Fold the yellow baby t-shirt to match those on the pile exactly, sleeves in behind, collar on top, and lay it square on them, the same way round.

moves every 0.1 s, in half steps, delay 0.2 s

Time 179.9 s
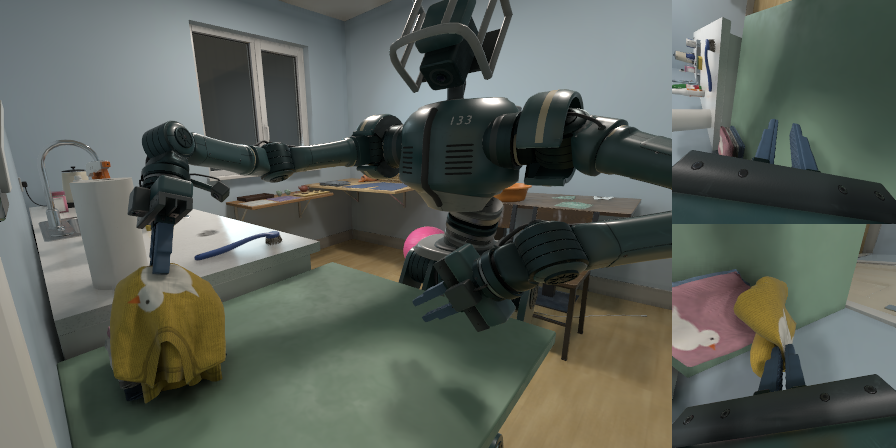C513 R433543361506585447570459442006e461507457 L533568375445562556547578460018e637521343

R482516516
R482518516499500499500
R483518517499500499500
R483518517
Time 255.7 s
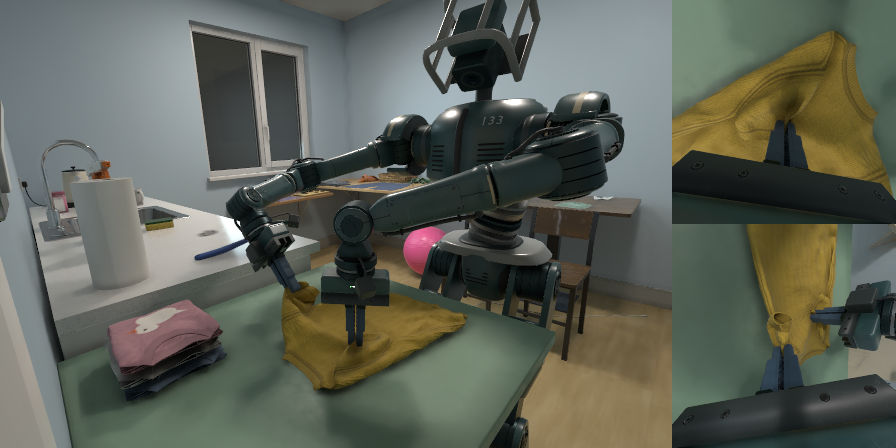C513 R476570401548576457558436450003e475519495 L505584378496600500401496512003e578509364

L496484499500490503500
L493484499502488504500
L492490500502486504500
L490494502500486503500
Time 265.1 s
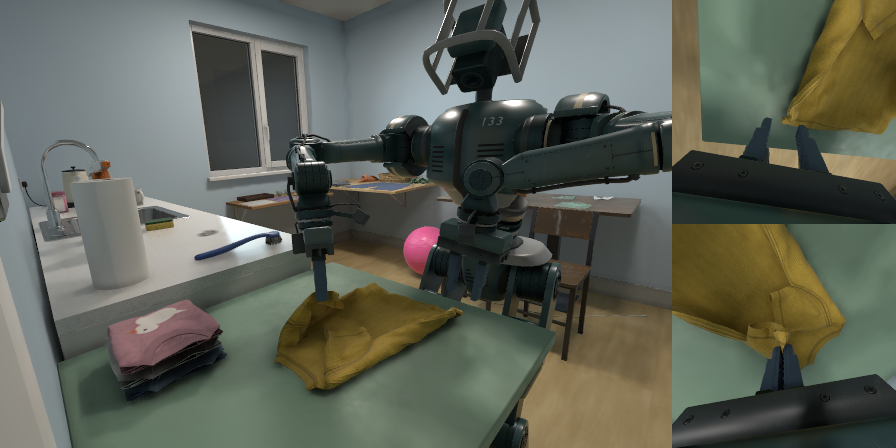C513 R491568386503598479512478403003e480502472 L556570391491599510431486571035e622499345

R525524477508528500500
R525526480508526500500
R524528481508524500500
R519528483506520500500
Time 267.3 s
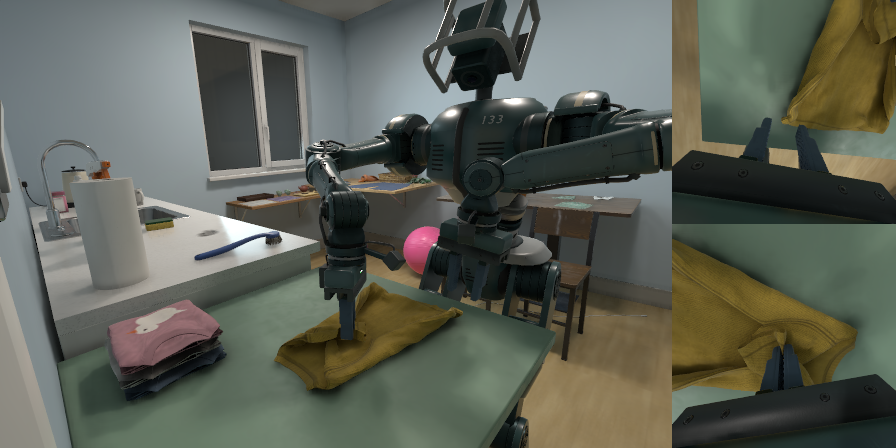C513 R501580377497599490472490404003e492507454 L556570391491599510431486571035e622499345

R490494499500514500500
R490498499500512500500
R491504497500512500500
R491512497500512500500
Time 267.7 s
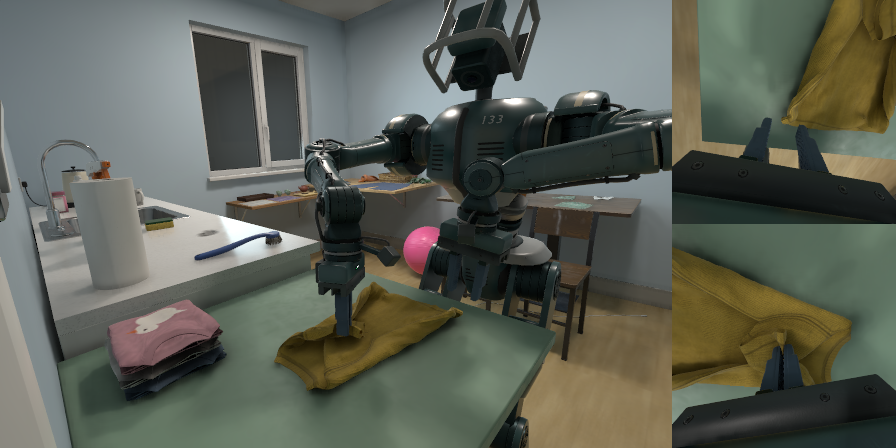C513 R499578377497599490465490407003e491507455 L556570391491599510431486571035e622499345

R493514496500510500500
R496512496500506500509
R499508499500504500500
R500504500
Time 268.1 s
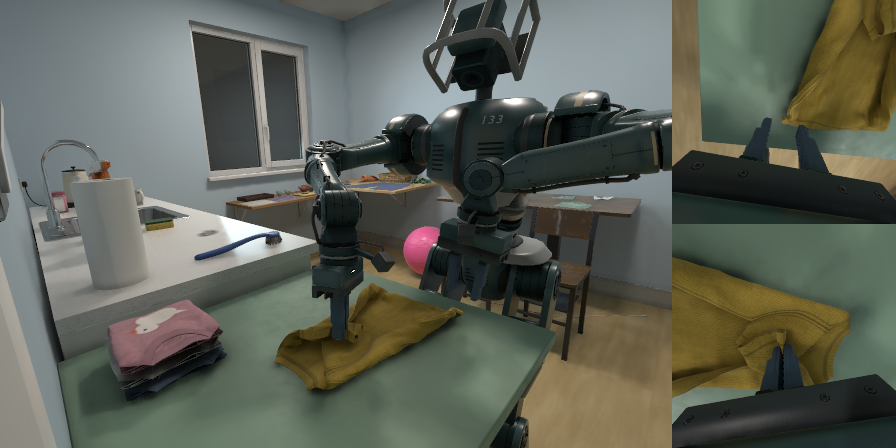C513 R498580376496599490458490410003e492508454 L556570391491599510431486571035e622499345

hold
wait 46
R500500500500500500510
hold
hold
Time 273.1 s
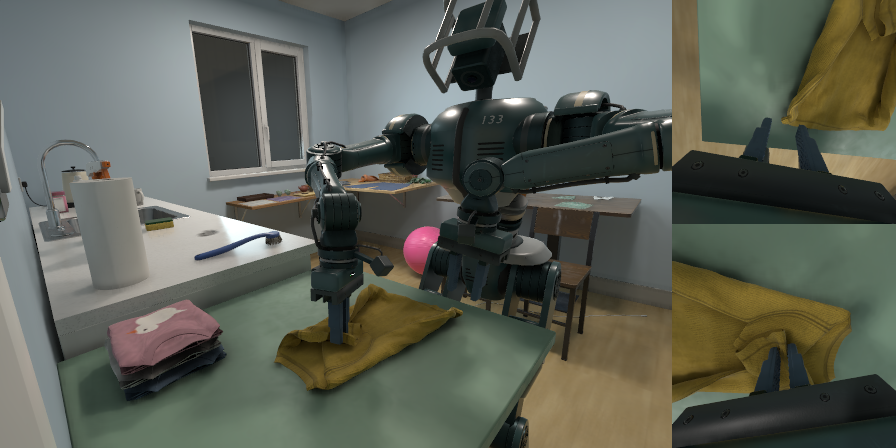C513 R497581376496599491456490411012e492508454 L556570391491599510431486571035e622499345

hold
R500500500500500500510
hold
hold
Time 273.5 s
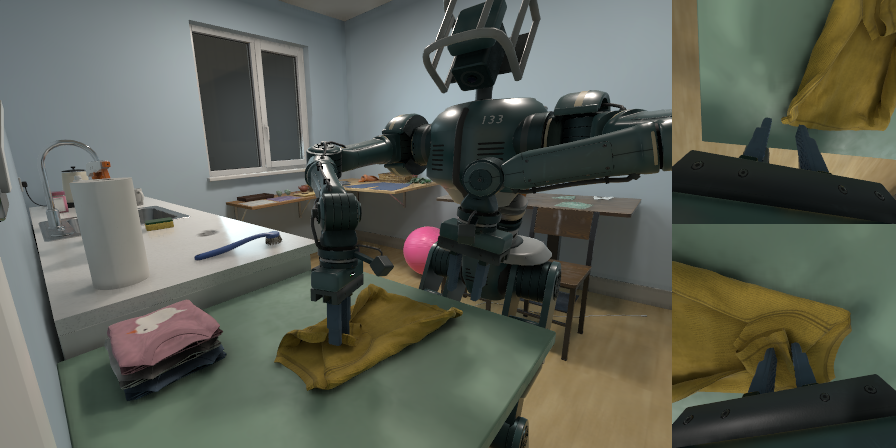C513 R497581376496599491456490411026e492508454 L556570391491599510431486571035e622499345

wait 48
R500496500500498500500
R500490500500496500500
R499480501497492500500
R499474501497488500500
R499468504496484502500
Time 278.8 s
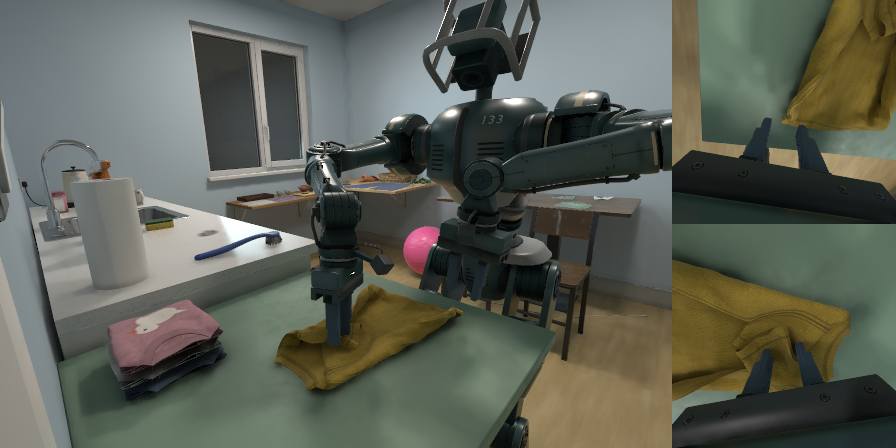C513 R497580376496599490458490410032e492508454 L556570391491599510431486571035e622499345

R500466506496480502500
R497468511493476502500e479478522
R498474517492472500500e475480532
R494478527492470500500
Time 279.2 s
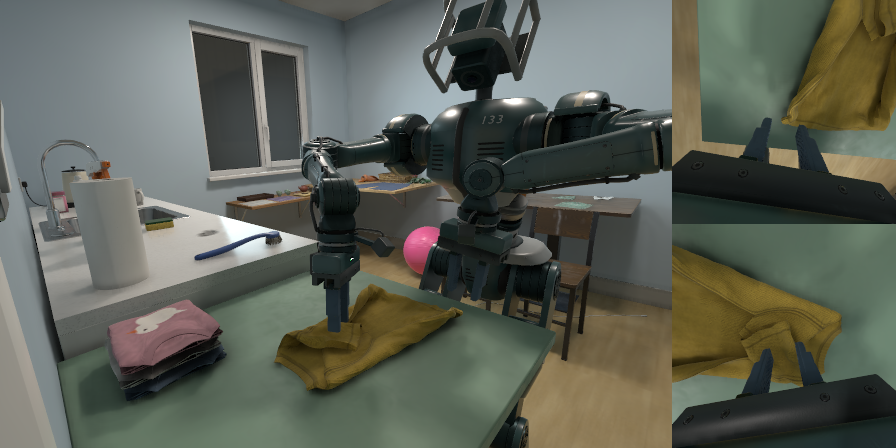C513 R497574376496599487468487406032e489505457 L556570391491599510431486571035e622499345

R491478533492472500500
R490482540493472499500
R488482544493472499500
R489486550492472500500
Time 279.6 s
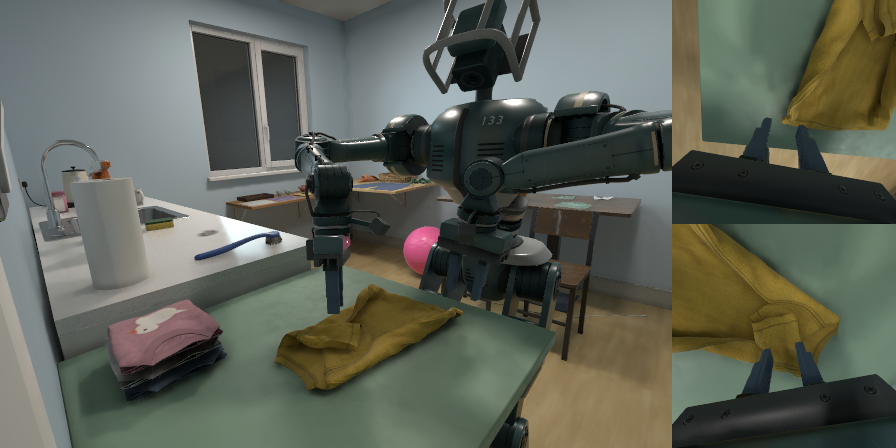C513 R496569381499598481488481403032e484502465 L556570391491599510431486571035e622499345

R491486553492470500500
R496488554493470499500
R499492554494472500500
R504496554494472500500e483498561
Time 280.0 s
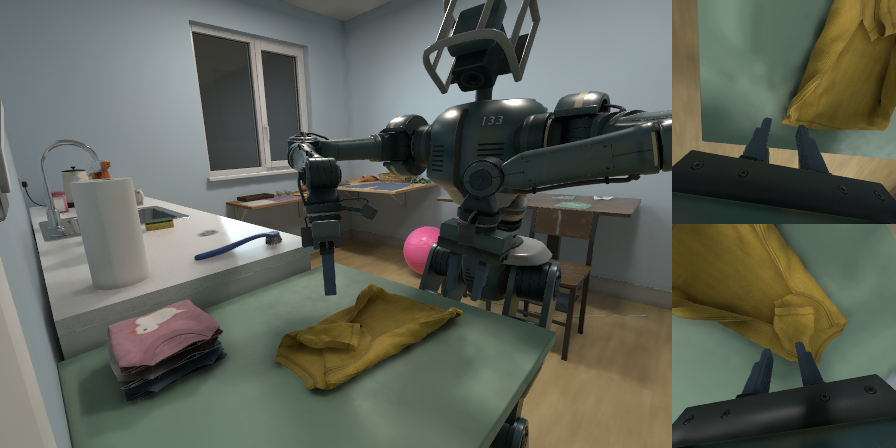C513 R494565391504597475508475404032e477501478 L556570391491599510431486571035e622499345

R511496549494472500500e487498554
R517498549497472500500e491498544
R524502550503472503500e495494537
R527506553507472504500
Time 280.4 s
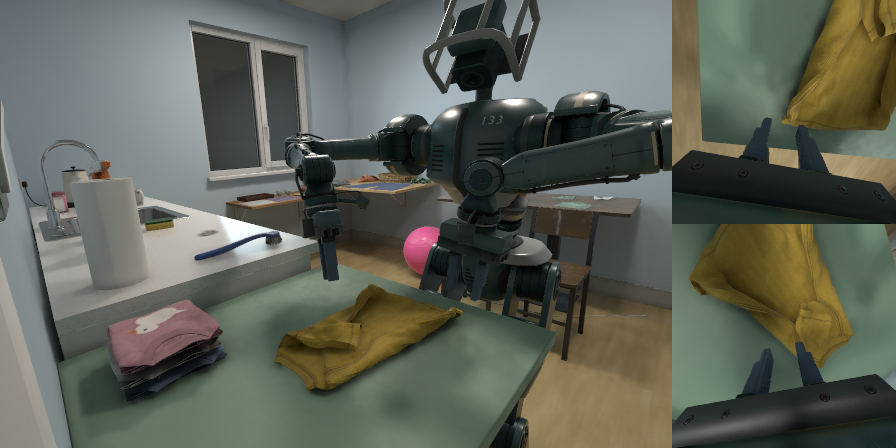C513 R495564402509595472528470409032e474501491 L556570391491599510431486571035e622499345

R530508556509472505500
R533510559507472504500
R537512560507472504500
R537514557507474504500
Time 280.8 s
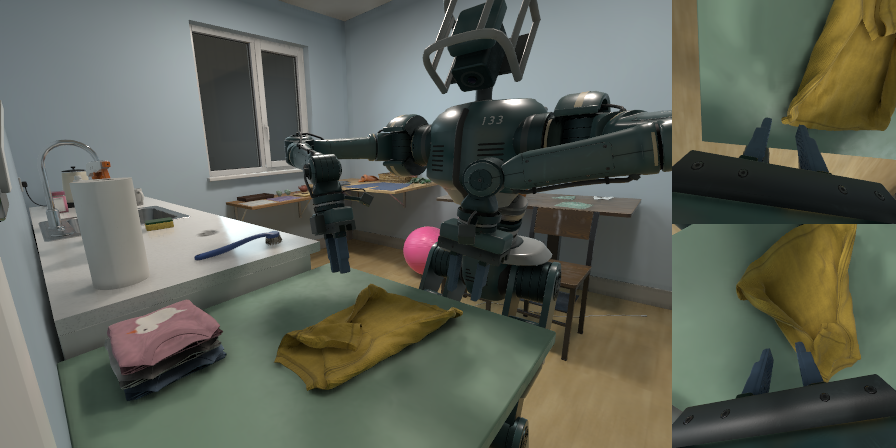C513 R500565414512597477546474415032e473500498 L556570391491599510431486571035e622499345

R534512552507478504500
R529512542506482503500
R525510532506486503500
R516506521504490501500
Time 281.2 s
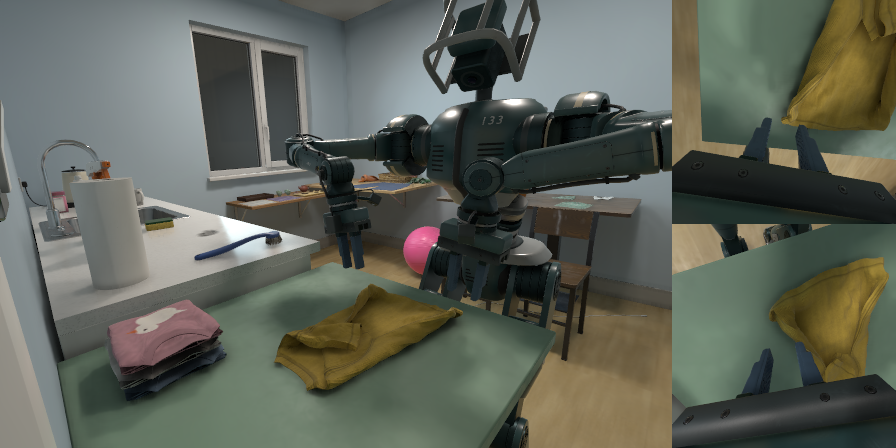C513 R508567425513598484562479424032e473501503 L556570391491599510431486571035e622499345

R510504512503494500500
hold
hold
R500500500
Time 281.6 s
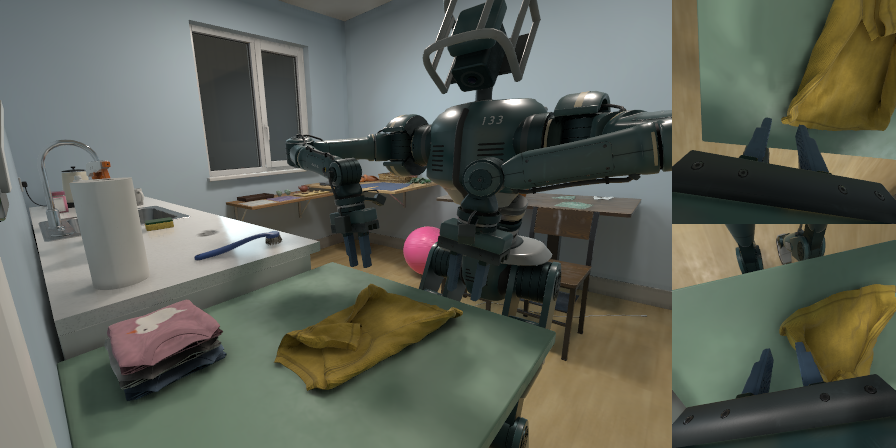C513 R511569430513598487568482429032e473501504 L556570391491599510431486571035e622499345

hold
R500500500500500500492 L501500499500500500489
R500500503499500499500 L501500499501500501500
R499502504496500496500e499498513 L503500497504500504500
R499504507491500492500 L507502496509500508500
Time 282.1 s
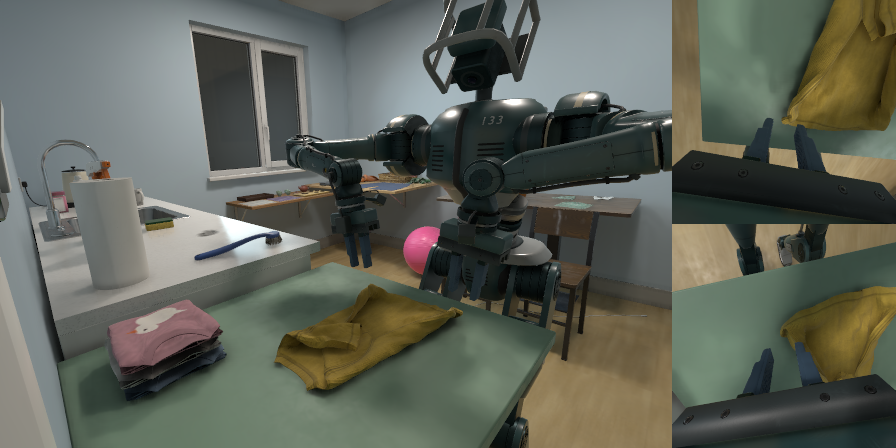C513 R512569431513598488568482429026e473501504 L556570391491599510431486571026e622499345

R497504511488500489500 L513502493513500512500
R496504516484500485500 L517504491516500515500
R496508516481500482500 L517506491519500518500
R496510516481500482500 L515508493520500519500
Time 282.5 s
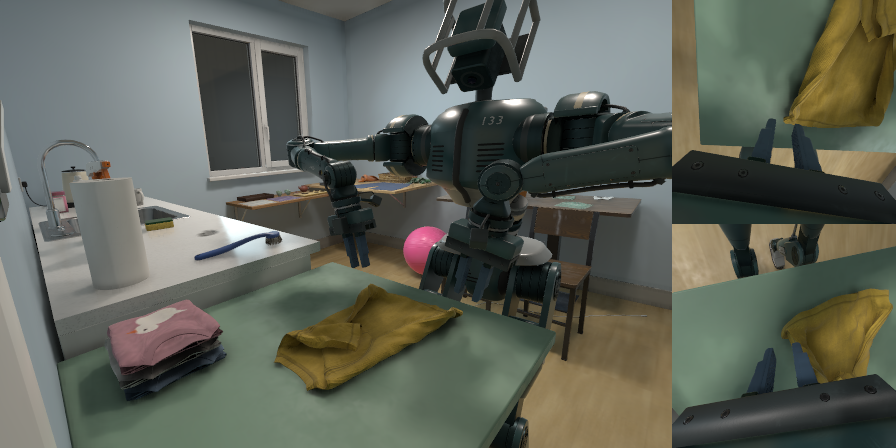C513 R511570432519596481567473431024e473502510 L558570390484597517433477570024e629500344

R499512513481500482500 L514510494522500521500
R500512511480500481500 L511510497522500521500
R503512508480500481500 L507510498520498519500
R503514506480498481500 L503512500520500519500
